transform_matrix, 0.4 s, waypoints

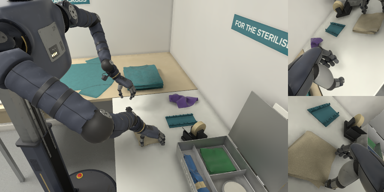R 480 14 871, 2 0 -100, 94 33 2, 79, tips 15 1 125, 21 93 126, 4 97 126, -13 97 121, -28 98 106. L 317 300 952, 1 0 -100, -99 15 -1, 41, tips 16 -19 124, 21 -75 125, 3 -75 125, -13 -76 121, -27 -78 109. Base. Camera 496 -663 1611, -6 83 -56, 100 6 -1
right matrix: -0.333 0.943 0.015 0.480 0.943 0.333 0.003 0.014 -0.002 0.015 -1.000 0.871; gripper: 0.079; thumb: 0.015 0.001 0.125; index: 0.021 0.093 0.126; middle: 0.004 0.097 0.126; ring: -0.013 0.097 0.121; little: -0.028 0.098 0.106
left matrix: -0.154 -0.988 0.006 0.317 -0.988 0.154 -0.004 0.300 0.003 -0.006 -1.000 0.952; gripper: 0.041; thumb: 0.016 -0.019 0.124; index: 0.021 -0.075 0.125; middle: 0.003 -0.075 0.125; ring: -0.013 -0.076 0.121; little: -0.027 -0.078 0.109
base: 0.000 0.000 0.000

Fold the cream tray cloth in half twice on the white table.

right matrix: -0.335 0.942 0.016 0.480 0.942 0.335 0.004 0.015 -0.002 0.016 -1.000 0.865; gripper: 0.080
left thumb: 0.016 -0.018 0.125; index: 0.021 -0.075 0.126
